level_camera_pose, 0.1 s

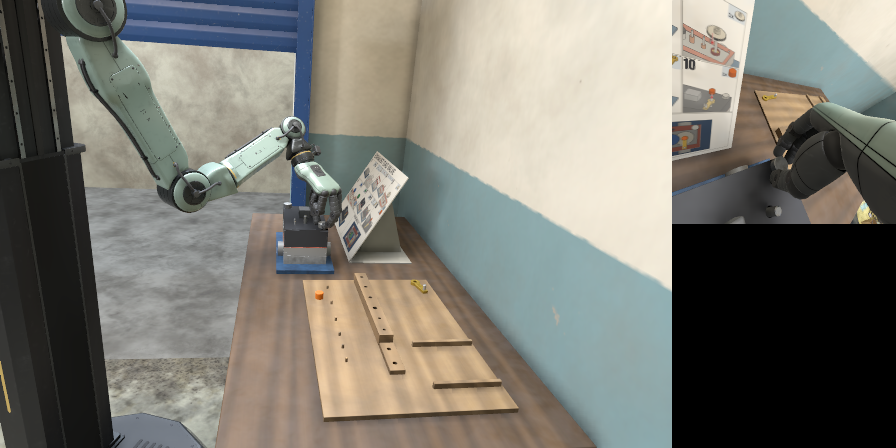R -10 404 1204, 0 100 -1, 75 0 -67, 18, tips 19 36 149, 31 74 150, 8 74 149, -13 51 68. Base. Camera 1343, 2 32 95, 100 -7 0
R498601551500600499575500433018t500500500i500500500m500500500r500500500 B500500500

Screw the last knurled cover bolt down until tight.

R498601551500600500588500453020t500500499m500502500r500499500
